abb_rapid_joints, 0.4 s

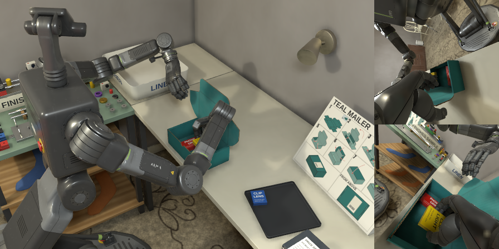R joints 49 16 -37 78 69 -87 -54, 500 -45 839, 0 0 -100, -2 100 0, 51, tips 16 13 124, 21 79 125, 4 79 125, -13 78 122, -27 89 109. L joints 58 34 -36 75 96 -95 -124, 544 180 936, 46 -40 -79, 75 65 11, 58, tips 15 -10 124, 21 -84 125, 4 -84 125, -13 -84 122, -27 -86 110. Torso joints 286. Base. Camera -191 -1135 1894, 39 69 -60, 86 -51 -2
T_ROB_R: MoveAbsJ [48.7,15.6,-37.4,78.4,68.7,-87.0,-53.5], vmax, fine, tool0;
T_ROB_R: g_MoveTo 50.6;
T_ROB_R: Set_thumb [15.7,13.1,124.4];
T_ROB_R: Set_index [21.0,78.8,125.2];
T_ROB_R: Set_middle [3.9,78.6,125.1];
T_ROB_R: Set_ring [-12.6,77.9,121.8];
T_ROB_R: Set_little [-27.4,88.6,109.4];
T_ROB_L: MoveAbsJ [58.2,34.4,-36.1,74.9,96.4,-94.7,-124.2], vmax, fine, tool0;
T_ROB_L: g_MoveTo 58.2;
T_ROB_L: Set_thumb [14.8,-10.4,124.5];
T_ROB_L: Set_index [20.9,-83.5,125.1];
T_ROB_L: Set_middle [4.0,-83.7,125.3];
T_ROB_L: Set_ring [-13.0,-84.4,121.8];
T_ROB_L: Set_little [-27.1,-85.6,109.6];
Set_torso [285.6];
Set_base [0.0,0.0,0.0];

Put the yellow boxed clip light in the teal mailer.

T_ROB_R: MoveAbsJ [44.8,14.4,-38.8,72.2,66.9,-80.7,-60.2], vmax, fine, tool0;
T_ROB_R: g_MoveTo 36.1;
T_ROB_R: Set_thumb [15.8,28.0,122.4];
T_ROB_R: Set_index [20.9,70.6,124.4];
T_ROB_R: Set_middle [4.0,73.5,124.4];
T_ROB_R: Set_ring [-12.0,74.6,121.0];
T_ROB_R: Set_little [-27.5,89.7,109.4];
T_ROB_L: g_MoveTo 58.6;
T_ROB_L: Set_thumb [14.8,-10.2,124.5];
T_ROB_L: Set_index [20.9,-83.3,125.1];
T_ROB_L: Set_middle [3.9,-83.8,125.2];
T_ROB_L: Set_ring [-13.0,-84.3,121.8];
T_ROB_L: Set_little [-27.2,-85.6,109.6];
Set_base [0.1,0.1,0.0];
